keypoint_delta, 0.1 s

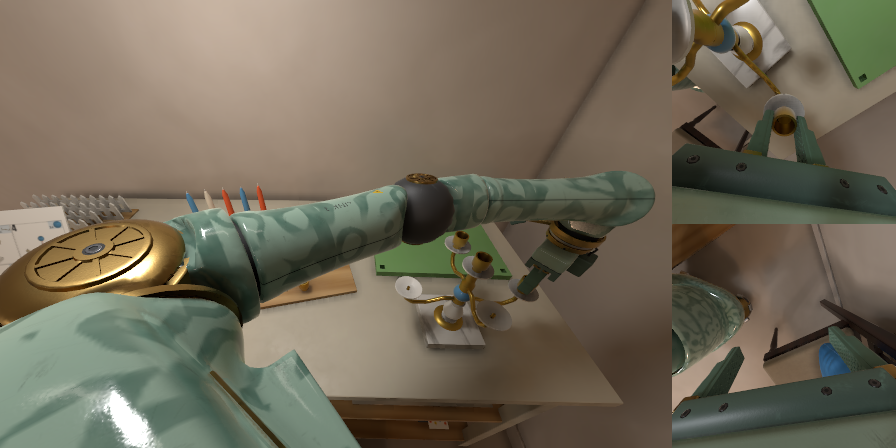R 441 617 -236, 0 100 0, 97 0 -25, 110. L 396 417 297, 0 100 0, 80 0 60, 27. Base. Head 50 41. Camera 1389, 0 66 75, 100 0 0

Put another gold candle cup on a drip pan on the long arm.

R500500501 L501503502496501476498500521 B500500500
